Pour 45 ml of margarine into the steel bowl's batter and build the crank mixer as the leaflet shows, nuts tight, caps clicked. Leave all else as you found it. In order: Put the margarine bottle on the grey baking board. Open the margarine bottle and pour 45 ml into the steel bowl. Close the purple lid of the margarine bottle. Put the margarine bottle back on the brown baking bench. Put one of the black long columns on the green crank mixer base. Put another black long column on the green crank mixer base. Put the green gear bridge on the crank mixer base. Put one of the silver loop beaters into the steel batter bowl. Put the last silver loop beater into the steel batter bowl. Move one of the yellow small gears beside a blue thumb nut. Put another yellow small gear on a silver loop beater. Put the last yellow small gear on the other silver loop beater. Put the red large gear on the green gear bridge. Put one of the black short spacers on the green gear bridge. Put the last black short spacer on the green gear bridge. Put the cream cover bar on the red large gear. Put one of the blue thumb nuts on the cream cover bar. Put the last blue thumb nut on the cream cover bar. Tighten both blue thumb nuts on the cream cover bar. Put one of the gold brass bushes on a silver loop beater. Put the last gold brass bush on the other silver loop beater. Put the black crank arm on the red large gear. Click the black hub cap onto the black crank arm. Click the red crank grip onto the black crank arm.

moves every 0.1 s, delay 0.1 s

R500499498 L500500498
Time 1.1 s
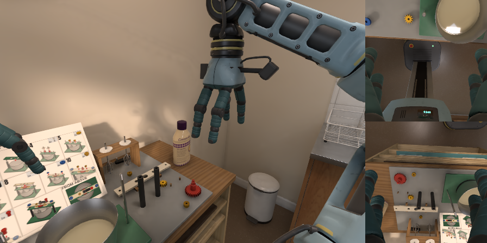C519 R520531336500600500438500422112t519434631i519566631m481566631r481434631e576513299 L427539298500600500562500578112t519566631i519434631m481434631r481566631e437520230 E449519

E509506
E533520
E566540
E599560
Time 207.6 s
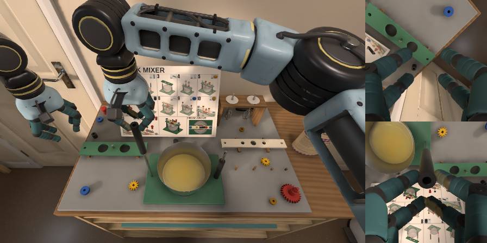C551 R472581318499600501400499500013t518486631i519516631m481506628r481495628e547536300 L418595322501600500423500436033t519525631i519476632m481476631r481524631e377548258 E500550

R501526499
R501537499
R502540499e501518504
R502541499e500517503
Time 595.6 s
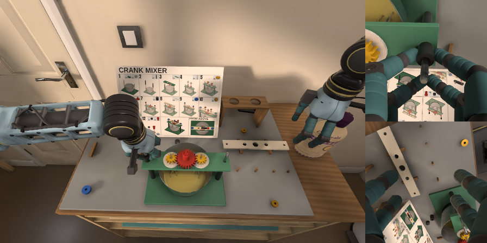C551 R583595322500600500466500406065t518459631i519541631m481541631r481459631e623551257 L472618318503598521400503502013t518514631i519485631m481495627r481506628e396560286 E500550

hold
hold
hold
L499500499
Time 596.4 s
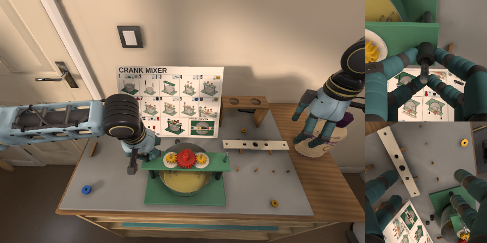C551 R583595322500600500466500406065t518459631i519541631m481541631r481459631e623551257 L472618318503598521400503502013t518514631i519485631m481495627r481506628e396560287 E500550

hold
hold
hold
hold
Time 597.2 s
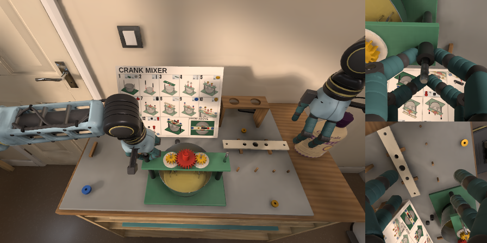C551 R583595322500600500466500406065t518459631i519541631m481541631r481459631e623551258 L472618318503598521400503502013t518514631i519485631m481495627r481506628e396560287 E500550

hold
hold
hold
hold
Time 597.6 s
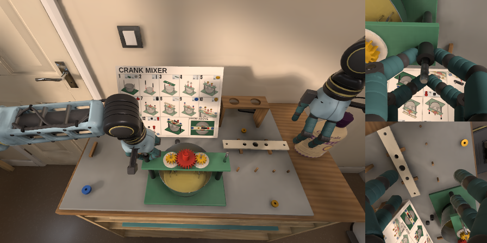C551 R583595322500600500466500406065t518459631i519541631m481541631r481459631e623551258 L472618318503598521400503502013t518514631i519485631m481495627r481506628e396560287 E500550

hold
hold
hold
hold
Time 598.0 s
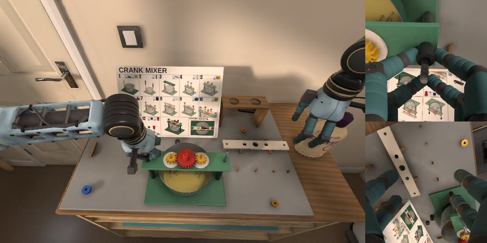C551 R583595322500600500466500406065t518459631i519541631m481541631r481459631e623551258 L472618318503598521400503502013t518514631i519485631m481495627r481506628e396560287 E500550

hold
hold
hold
hold
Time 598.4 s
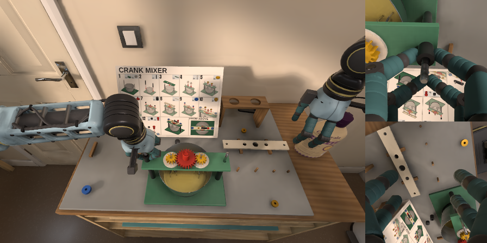C551 R583595322500600500466500406065t518459631i519541631m481541631r481459631e623551258 L472618318503598521400503502013t518514631i519485631m481495627r481506628e396560287 E500550

hold
hold
hold
hold
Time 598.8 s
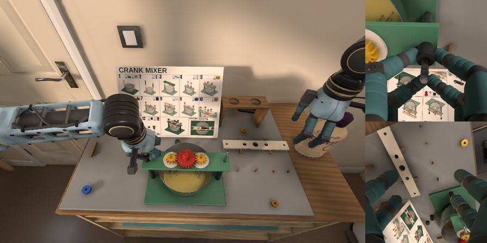C551 R583595322500600500466500406065t518459631i519541631m481541631r481459631e623551258 L472618318503598521400503502013t518514631i519485631m481495627r481506628e396560287 E500550

hold
hold
hold
hold
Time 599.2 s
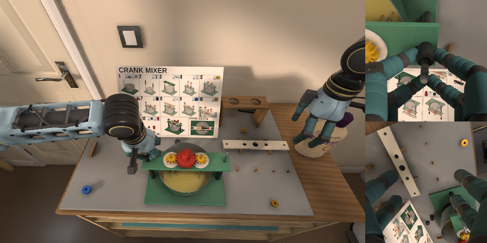C551 R583595322500600500466500406065t518459631i519541631m481541631r481459631e623551258 L472618318503598521400503502013t518514631i519485631m481495627r481506628e396560287 E500550

hold
hold
hold
hold
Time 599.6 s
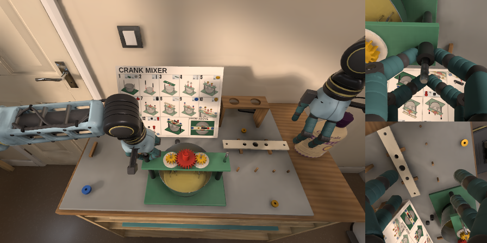C551 R583595322500600500466500406065t518459631i519541631m481541631r481459631e623551258 L472618318503598521400503502013t518514631i519485631m481495627r481506628e396560287 E500550

hold
hold
hold
hold
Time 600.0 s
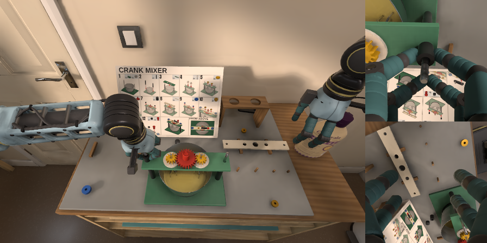C551 R583595322500600500466500406065t518459631i519541631m481541631r481459631e623551258 L472618318503598521400503502013t518514631i519485631m481495627r481506628e396560287 E500550

hold
hold
hold
hold
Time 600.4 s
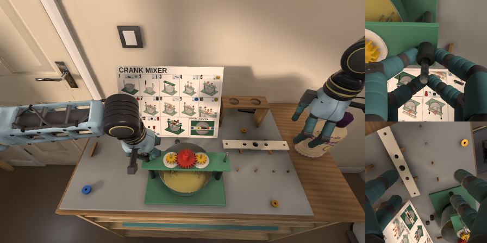C551 R583595322500600500466500406065t518459631i519541631m481541631r481459631e623551258 L472618318503598521400503502013t518514631i519485631m481495627r481506628e396560287 E500550

hold
hold
hold
hold
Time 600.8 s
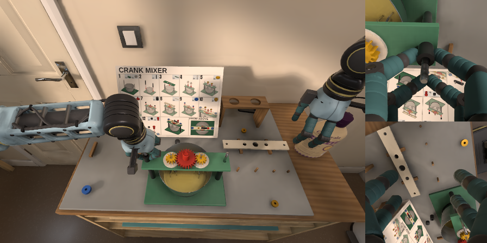C551 R583595322500600500466500406065t518459631i519541631m481541631r481459631e623551258 L472618318503598521400503502013t518514631i519485631m481495627r481506628e396560287 E500550

hold
hold
hold
hold
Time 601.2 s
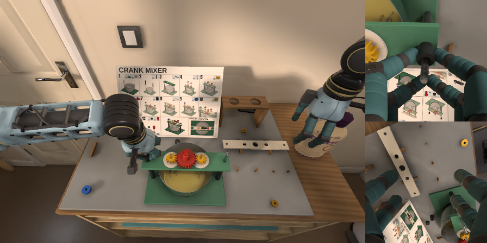C551 R583595322500600500466500406065t518459631i519541631m481541631r481459631e623551258 L472618318503598521400503502013t518514631i519485631m481495627r481506628e396560287 E500550

hold
hold
hold
hold
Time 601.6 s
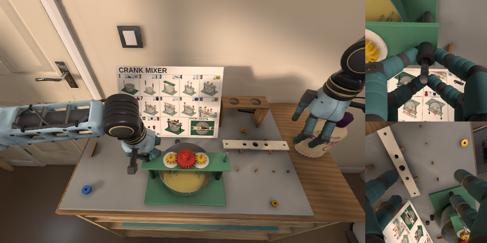C551 R583595322500600500466500406065t518459631i519541631m481541631r481459631e623551258 L472618318503598521400503502013t518514631i519485631m481495627r481506628e396560287 E500550

hold
hold
hold
hold
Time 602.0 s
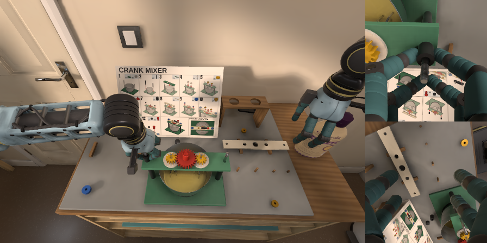C551 R583595322500600500466500406065t518459631i519541631m481541631r481459631e623551258 L472618318503598521400503502013t518514631i519485631m481495627r481506628e396560287 E500550

hold
hold
hold
hold
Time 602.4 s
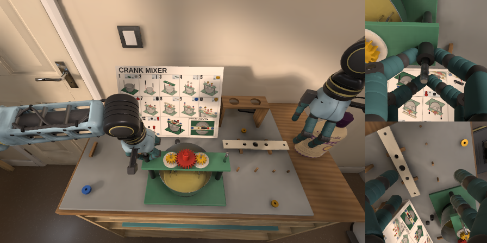C551 R583595322500600500466500406065t518459631i519541631m481541631r481459631e623551258 L472618318503598521400503502013t518514631i519485631m481495627r481506628e396560287 E500550

hold
hold
hold
hold
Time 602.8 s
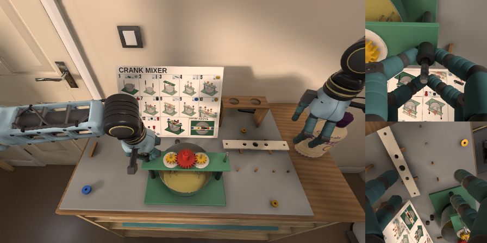C551 R583595322500600500466500406065t518459631i519541631m481541631r481459631e623551258 L472618318503598521400503502013t518514631i519485631m481495627r481506628e396560287 E500550

hold
hold
hold
hold
